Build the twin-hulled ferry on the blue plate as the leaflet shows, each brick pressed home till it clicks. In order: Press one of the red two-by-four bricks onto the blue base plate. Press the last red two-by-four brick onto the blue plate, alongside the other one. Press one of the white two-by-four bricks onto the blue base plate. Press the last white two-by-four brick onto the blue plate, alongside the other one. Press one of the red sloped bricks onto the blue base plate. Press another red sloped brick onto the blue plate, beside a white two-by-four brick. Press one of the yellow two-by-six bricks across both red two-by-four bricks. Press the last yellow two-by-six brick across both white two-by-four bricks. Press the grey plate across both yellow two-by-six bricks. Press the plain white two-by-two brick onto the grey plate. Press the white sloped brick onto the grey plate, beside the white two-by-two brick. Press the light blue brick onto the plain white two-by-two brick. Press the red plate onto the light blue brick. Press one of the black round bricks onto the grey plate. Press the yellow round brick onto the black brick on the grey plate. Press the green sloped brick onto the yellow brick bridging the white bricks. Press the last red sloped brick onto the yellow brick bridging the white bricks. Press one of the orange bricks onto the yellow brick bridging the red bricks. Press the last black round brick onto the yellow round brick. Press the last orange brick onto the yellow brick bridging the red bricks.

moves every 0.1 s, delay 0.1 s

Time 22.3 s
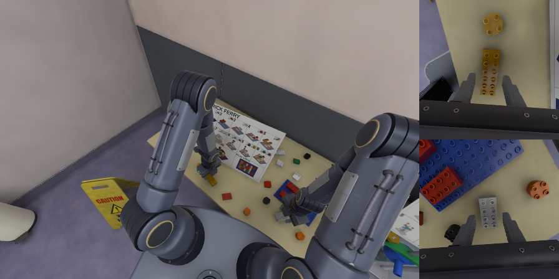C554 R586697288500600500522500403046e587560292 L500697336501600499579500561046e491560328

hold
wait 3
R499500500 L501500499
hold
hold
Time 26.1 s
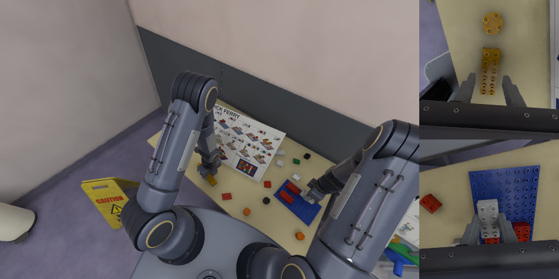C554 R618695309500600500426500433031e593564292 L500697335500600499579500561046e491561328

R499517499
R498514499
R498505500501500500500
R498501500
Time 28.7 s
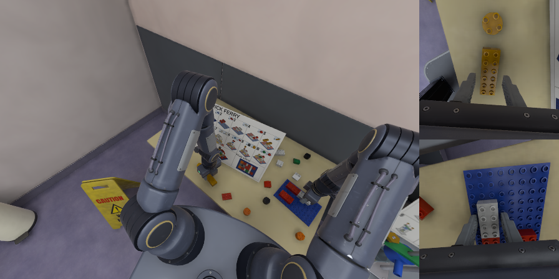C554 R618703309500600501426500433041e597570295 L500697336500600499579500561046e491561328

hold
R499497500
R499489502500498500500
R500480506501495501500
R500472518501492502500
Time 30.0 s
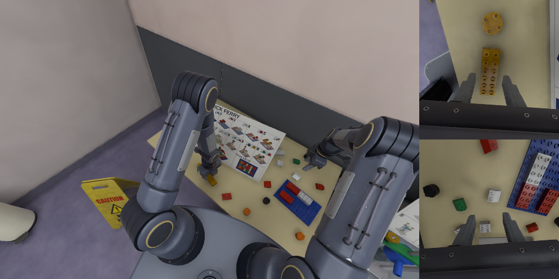C554 R619677344492600504454500411046e590564294 L500697335500600499579500561046e491561328

R493490546501489502500
R487504544501489503500
R481518540501488503500
R477529531502488502500
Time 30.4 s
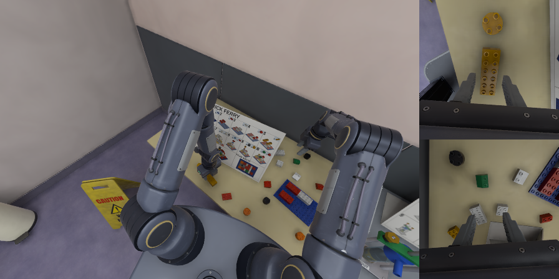C554 R614676364487599503471499404046e589574302 L500697335500600499579500561046e491561328

R476535523502489502500
R479535517501489503500
R483532513501489503500
R489525508501491502500
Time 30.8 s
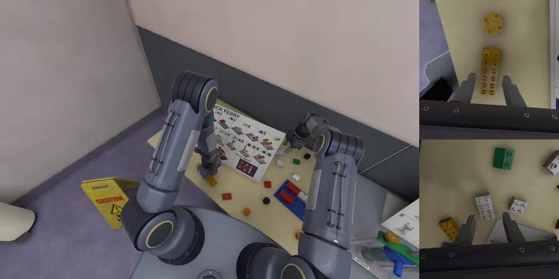C554 R605691374483599501488499401046e588592309 L500697335500600499579500561046e491561328

R494516503501493501500
R498507500501496501500
hold
R499499499500500500500
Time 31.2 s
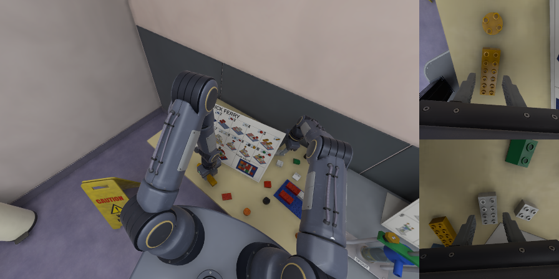C554 R603697376481598501497500400046e588601311 L500697335500600499579500561046e491561328

R499499499
hold
R500501499
R500507499
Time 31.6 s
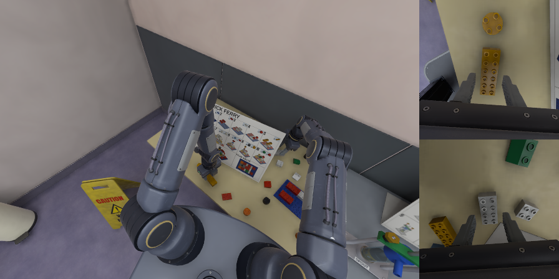C554 R603697376481598501497500400046e588601311 L500697335500600499579500561046e491561328

R500513499
R500515499
R499513499500501500475
R499507500
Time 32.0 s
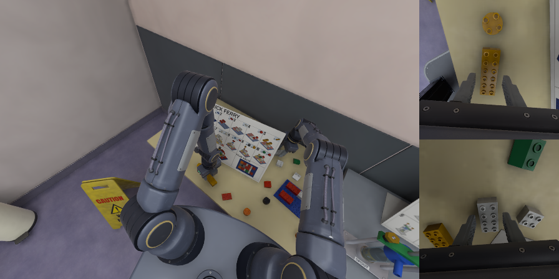C554 R603703375481598500497500400046e588606312 L500697335500600499579500561046e491561328

hold
R500500499
hold
hold
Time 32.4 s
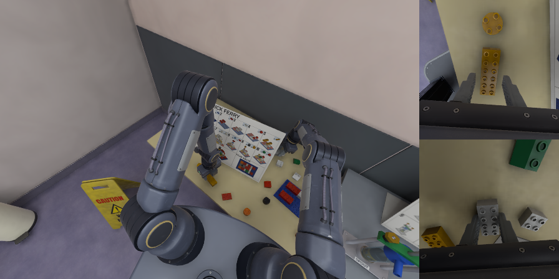C554 R603704376481598501496500400031e588608312 L500697335500600499579500561046e491561328

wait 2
R500489497500501500500
R503477493500503500500
R509467485500506500500
R515465475500508500500
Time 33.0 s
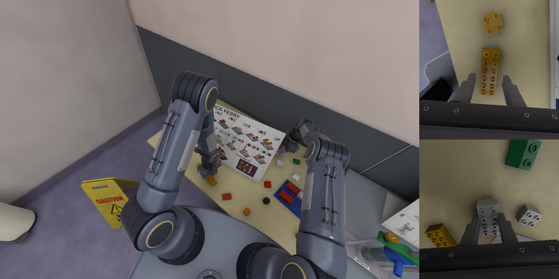C554 R603700375481598501494500400031e588602311 L500697335500600499579500561046e491561328

R521466468500510500500
R524469464500511500500
R525471462500511500500
R525472462499510500500
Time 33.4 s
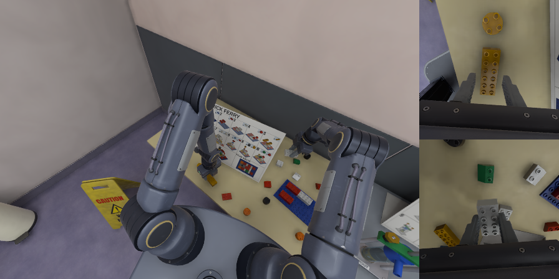C554 R612685362482598504480501402031e593582303 L500697335500600499579500561046e491561328

R524474461499510500500
R521477459500510500500
R514483455500510500500
R505491451500511500500
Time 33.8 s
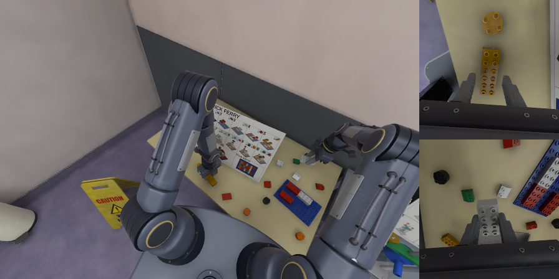C554 R623674346482598507465500407031e598567292 L500697335500600499579500561046e491561328

R493504452499510500500
R484513453499510500500
R479518458500510500500
R476521459500511500500
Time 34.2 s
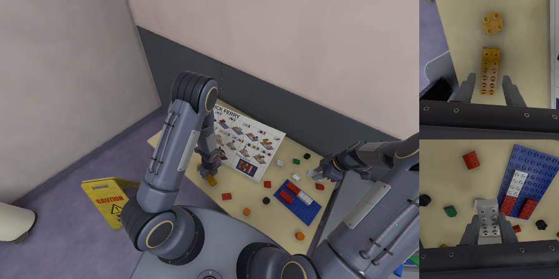C554 R621675325484598510450500413031e598557281 L500697336500600499579500561046e491561328

R476522460500510500500
R476523460500510500500
R479524464500511500500
R482524471500510500500
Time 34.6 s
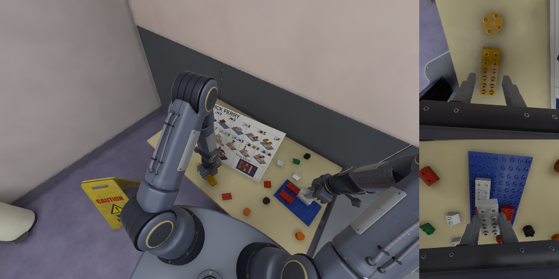C554 R611685307486598512437501422031e601555276 L500697336500600499579500561046e491561328

R488521481500508501500
R494515490500507501500
R497508496
hold
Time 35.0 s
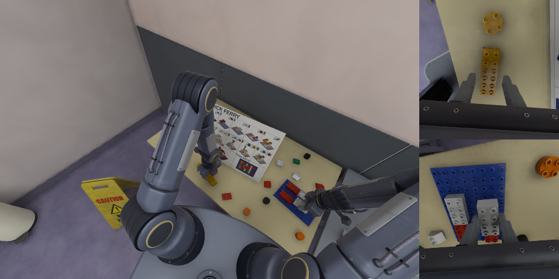C554 R606694298487598514427500432031e609560274 L500697336500600499579500561046e491561328

hold
hold
R500509500500501500500
R500517500
